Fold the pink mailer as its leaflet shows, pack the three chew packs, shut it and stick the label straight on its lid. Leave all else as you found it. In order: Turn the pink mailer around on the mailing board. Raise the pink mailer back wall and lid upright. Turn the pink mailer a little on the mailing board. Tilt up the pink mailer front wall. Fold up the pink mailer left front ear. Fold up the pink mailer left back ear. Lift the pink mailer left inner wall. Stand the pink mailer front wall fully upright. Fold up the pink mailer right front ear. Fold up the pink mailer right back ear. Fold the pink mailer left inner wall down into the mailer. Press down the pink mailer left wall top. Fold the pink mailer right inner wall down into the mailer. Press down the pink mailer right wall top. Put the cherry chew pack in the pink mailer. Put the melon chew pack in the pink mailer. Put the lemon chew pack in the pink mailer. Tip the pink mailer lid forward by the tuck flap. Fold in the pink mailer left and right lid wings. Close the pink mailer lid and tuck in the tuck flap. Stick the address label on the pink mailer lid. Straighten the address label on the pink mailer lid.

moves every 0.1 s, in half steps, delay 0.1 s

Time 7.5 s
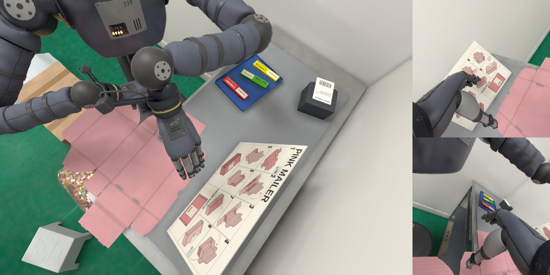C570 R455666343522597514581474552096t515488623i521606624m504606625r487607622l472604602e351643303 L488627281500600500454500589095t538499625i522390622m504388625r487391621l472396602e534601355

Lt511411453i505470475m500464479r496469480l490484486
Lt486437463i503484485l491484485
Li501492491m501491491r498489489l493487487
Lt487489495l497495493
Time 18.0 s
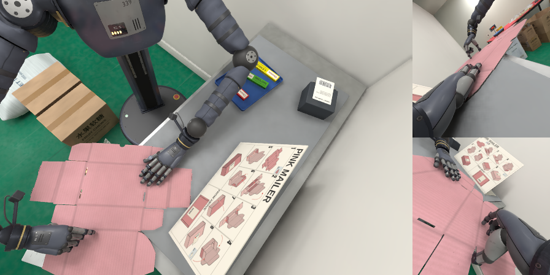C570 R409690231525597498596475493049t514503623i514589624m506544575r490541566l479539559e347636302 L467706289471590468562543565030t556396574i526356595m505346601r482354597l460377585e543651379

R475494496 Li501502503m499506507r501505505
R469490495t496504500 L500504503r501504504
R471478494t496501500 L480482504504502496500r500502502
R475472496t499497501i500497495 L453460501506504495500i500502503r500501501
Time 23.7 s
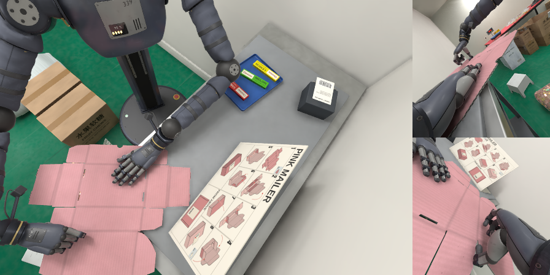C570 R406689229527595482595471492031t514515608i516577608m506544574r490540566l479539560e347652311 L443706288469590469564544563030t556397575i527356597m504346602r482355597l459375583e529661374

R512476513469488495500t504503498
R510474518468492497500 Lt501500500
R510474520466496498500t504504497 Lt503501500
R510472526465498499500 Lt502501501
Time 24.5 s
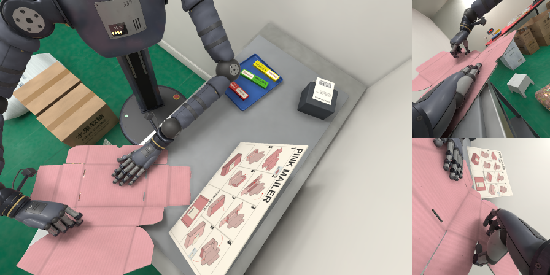C570 R407677235531572438595472514029t514516608i516577608m506544574r490540566l479539560e332656327 L443706288469590468564544563030t556396574i527357597m504347602r482356598l459375583e529662374

R512488538463500501500t506504496 Lt499500501
R512492540463498501500 Lm501510510
R512496540462498499500 Lt499500500i500508508r502505506
R512500540462498499500t505503496
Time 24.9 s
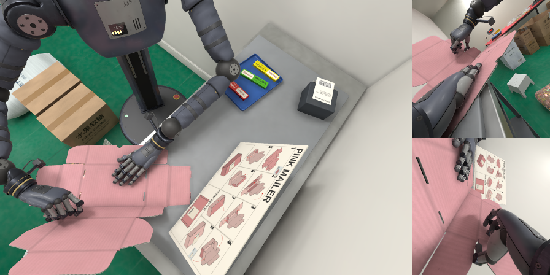C570 R407673242530551420595477521028t516517607i516577608m506544574r490540566l479539560e329661339 L443706288469590468564544563029t556396574i527357597m504347602r482355598l459375583e529662374

R512504540463498501500
R512508540463500501500
R513510536467500499500 Lt499500501
R513512523480498499500t504502496
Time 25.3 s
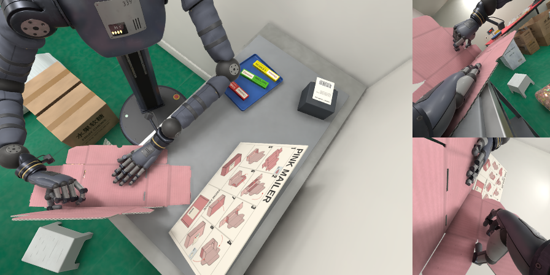C570 R407672249530527409595484526028t517517606i516577608m506544574r490540566l479539560e332670353 L443706288469590468563544563029t555396574i527357597m504347602r482355598l459375583e529662374

R512510508494498500500 Li500507508r502505505
Rt504501497 Lt501500500
Rt503501497 Lm502510510
Li500508508
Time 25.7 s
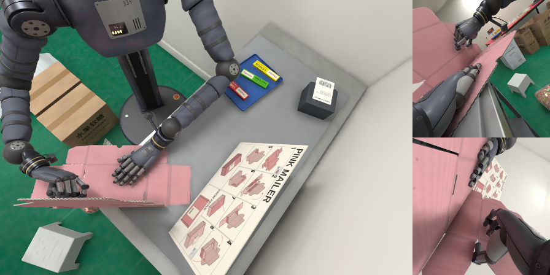C570 R406672250530524408595486527028t517518606i516577608m506544574r490540566l479539560e333671355 L443706288469590468563544564029t555396574i526356597m504347602r482355598l459375583e529662374

R516508488514496498500t503500497 Lt501501500
R523508469533492498500e481460434
R517510453550492499500t503500497 Li501507507
R506516449558496499500t502500497 Lt500500501r503504505
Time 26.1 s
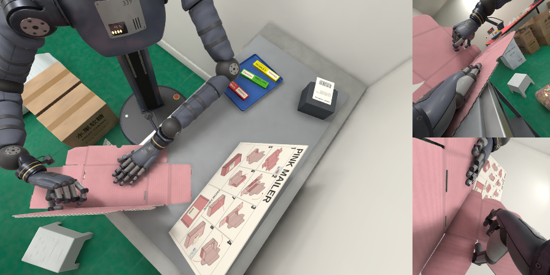C570 R408672244533541415594481527028t517517606i516577608m506544574r490540566l479539560e329663343 L444706288469590468563544564030t556396574i526357597m504347602r482356598l459375583e529662374

R482520452561498499500t503494506i499509511
R453522456560500498500t504487513i499507512
R437514471558502496500t504484514 Lm502510510r502504504
R435498493557502492500t501486508i500502503 L500530506t501501500r501505505
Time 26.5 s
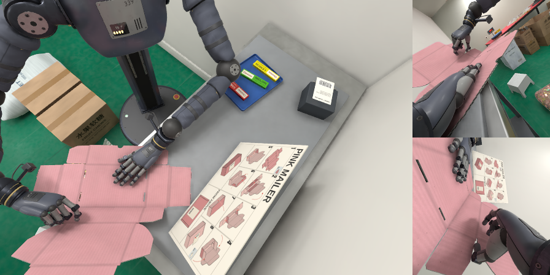C570 R401676237534573440594471517042t520508618i515585619m506544574r490540566l479539560e329653329 L444706288469590469563544564030t556396574i527356596m505346601r483355597l459375583e529661374

R447484507557502489500t496498502 L500530506
R454484509559502491500t496502500 Li500508508
R457486506559502491500 Lt500500501
R456486507559502491500i500501501 Lt502501501
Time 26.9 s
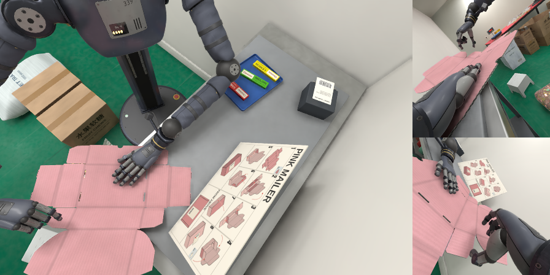C570 R390673241539588474592460501044t516506620i515586620m506544574r490540566l479539560e328646324 L444706288469590469563544564030t555396574i527356597m505346602r482355597l459375583e529661374

R463492506557506489500t499496504i500506505 Lt501501501
R476500503558514487500t497486504i500517504 L501530504
R487508501558520487500t500486503
R493510501558524487500t501490501 Lt500500501
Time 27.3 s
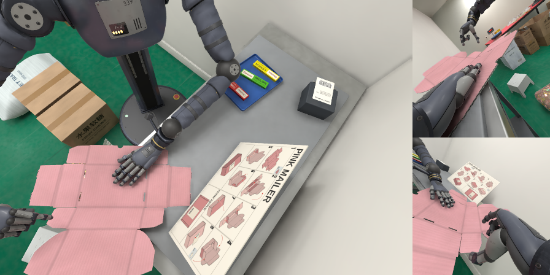C570 R385672243547588509586456475063t514495624i515602624m506544574r490540566l479539560e331644319 L444706288469590469563544564030t555396575i527357597m505346602r482355597l459375583e529661374

R494510500559526485500t502495500e505498493
R495510497559526485500t500498500
R495506494559526485500 Lt499500500
R496506496559526485500 Lt500501500
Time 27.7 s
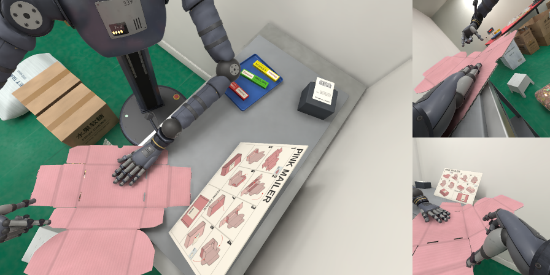C570 R384672245560572534574466442069t515490624i515604624m506544574r490540566l479539560e332645318 L444706288469590469563544564030t555396575i527357597m504346602r482355597l459375583e529661374

R495504494559526485500 Lt500501500
R496504493559526485500 Lt499500500
R496502490558526484500 Lt503501500
R495502488558526484500 Lt504501500m501511511
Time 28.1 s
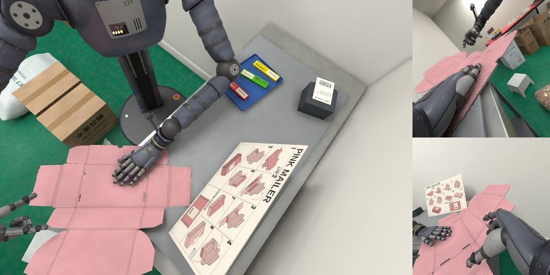C570 R384671244575546547558489419069t515490624i515604624m506544574r490540566l479539560e333646318 L444706288469590469563544564030t555396574i527357597m505346602r482355597l459375583e529661374

R494502487559526485500 Lt503501500
R495500486559526485500
R494500481559526485500 Lt501500500
R493500480559526485500e491494505 Lt501500500
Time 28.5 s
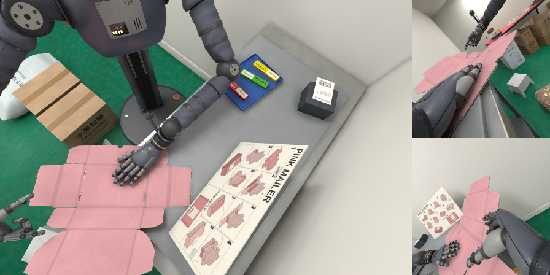C570 R384670242588517545542521412069t515490624i515604624m506544574r490540566l479539560e332647319 L444706288469590469563544564030t557397574i527357597m504347602r482355597l459375583e529661374

R491502478559526485500e490492506 Lt499500500i500507508
R491502478559526485500e491498508 Lt497500501
R492504475559526485500e495508510
R492504473558526484500 Lt497499501i500507507
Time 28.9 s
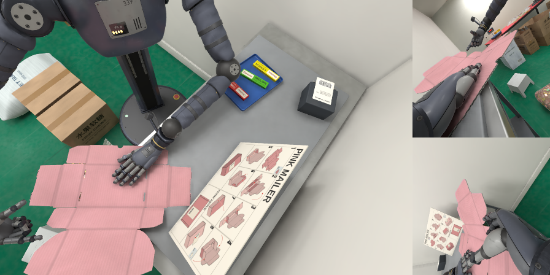C570 R382669237595490529529555422069t515490624i515604624m506544574r490540566l479539560e331646321 L444706288469590469563544564030t555396574i527356597m504347602r482355597l459375583e529661374

R490506471558526484500 Lt498500501i500506506
R488506471559526485500e497502505 Lt498499501
R486508469559526485500e497502505 Lt499500500i500508507
R486510469559526485500 Lt498500500
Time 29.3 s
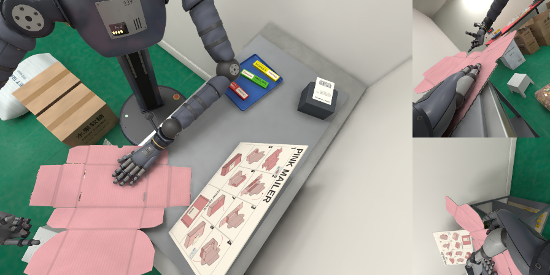C570 R380669230596472502524580446069t515490624i515604624m506544574r490540566l479539560e330647322 L444706288469590469564544564029t554396575i526356597m504346602r482355597l459375583e529661374

R490508477543518488500 Lt499500500
R494504487520508496500 Lt497499501i500509508m502511511
Lr502505505
hold
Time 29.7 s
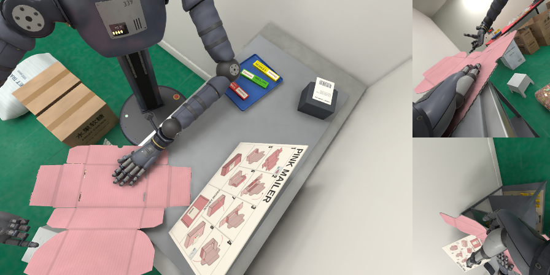C570 R378669227594469488524589461069t515490624i515604624m506544574r490540566l479539560e329646322 L444706288469590469564544564028t553395575i526357596m504347602r482355597l459375583e529662374

R500504497 Lt499500500i501507508
Rm500500501 Lt498500500
Rt500499500i502501500m499501513r500500503l500499501 Lr502505506
Ri504501500m498515536r499503529l501498516 Lt502501500i500508509
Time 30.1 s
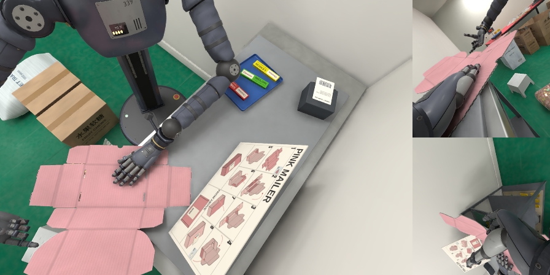C570 R379669227594469488524589460069t515490624i516604624m506543578r490540567l479539560e329646322 L444706288469590469563544564028t551395575i527357597m504347602r482355597l459375583e529662374

Rt500498499i505502500m498546547r497530552l499512540 Lt501500500i500507508r502505506
Ri504501500m499559536r497556550l494546546
Rm500547515r497558527l492566525
Rm500523501r500540504l492553502 Lt501501500r502504505
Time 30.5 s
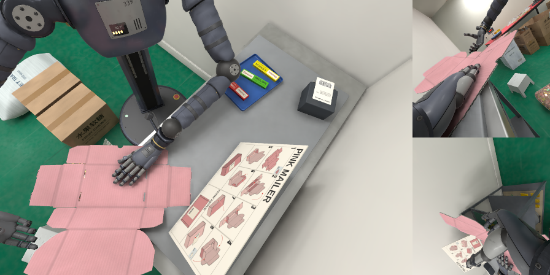C570 R379669227594469488524589460096t515488623i521606624m504598626r487588624l474578610e329646322 L444706288469590469563544564028t552395574i527356597m504346602r482355598l459375583e529662374

Rm500508499r501518498l499523494 Lt502501500i500507507
Rr501508498l500508496 Lr502505505
Lt499500500r502507508
R500502497 Lr502507507
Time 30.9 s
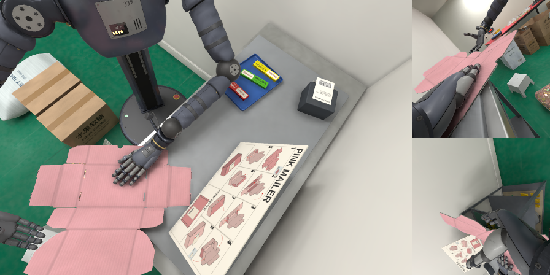C570 R379669227594469488524589460096t515488623i521606624m504606625r488606622l472604603e329646322 L444706288469590469563544564029t552395574i527356597m505346602r483355598l459375583e529662374

R521502497500496500500 Lr501505505
R547502496500488500500 Lt499499500r501504504
R563504495499484499500 Lt502500500
R564504494499484499500 Lt504501500r501504503
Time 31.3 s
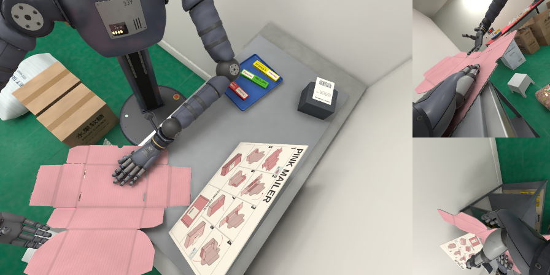C570 R385669227595469493527588461096t515488623i521606624m504606625r488607621l472604602e331647320 L444706288470590468563544563028t551395574i527357597m504347602r482356599l459375583e529662374

R563502495500484500500 Lr501504502
R561500497497484500500 Lt503501500
R542498514482486497500
R518494535463490495500 Lt502501500r501505504
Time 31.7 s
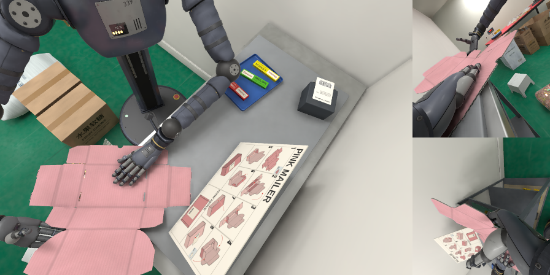C570 R399669228594468508533586460096t515488623i521606624m504606625r488607621l472604602e340650315 L444706288469590469564544563029t554396574i527357597m504347602r483356597l459375583e529662374

R500494551451494493500l501500500 Lt502501500r501505504
R494496553445494492500l501499500
R494504551445492492500e485524543 Lt501500500r501504504
R496510549445492492500e492524536 Lr501504505
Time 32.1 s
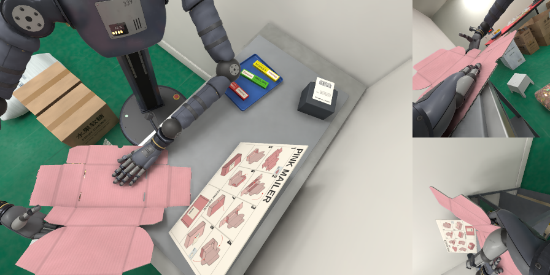C570 R398667239592469523538566435096t515488623i521606624m504607625r488607621l473604602e335654322 L444706288469590469564544564029t555396574i527357597m504347602r483356596l459375583e529661374

R497514548445492495500l499501500 Lt501500500r501503504
R496516546445490498500 Lt501501501r501504505
R496518541446488500500 Lt502501501i501507507r501505506
R496520538445488501500
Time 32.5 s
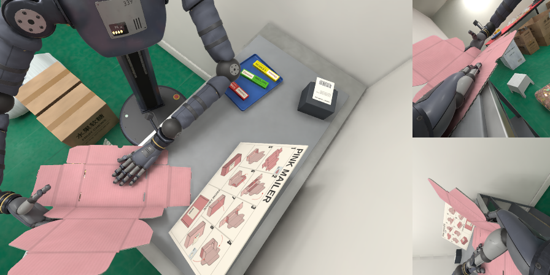C570 R397671251589481541545530416096t515488623i522607624m504607625r488607621l472605602e335661330 L444706288469590469564544564030t556396574i527357597m504347602r483356597l459375583e529661374

R496524535446488502500i499498501
R497526532446488502500i499497501m499498500 Lt499500500r501505506
R496524525449484505500 Lt497499500
R494520521448480508500i499496501m499497501
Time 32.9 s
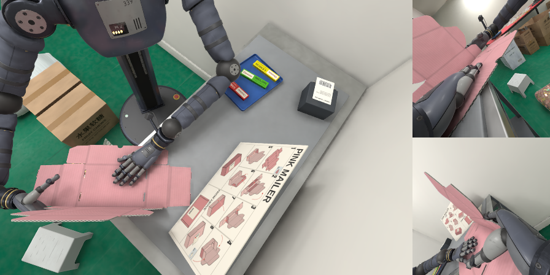C570 R396676259585502553553496415096t515487623i522606624m504607625r488607621l472604602e338664331 L444706288469590469564544564030t557396574i527357597m504347602r483355597l459375583e529661374

R493520517450476510500 Lt496499501r501504505
R493520517451476514500 Lt501501501
R492518512453476520500
R491516511457474524500i498501500
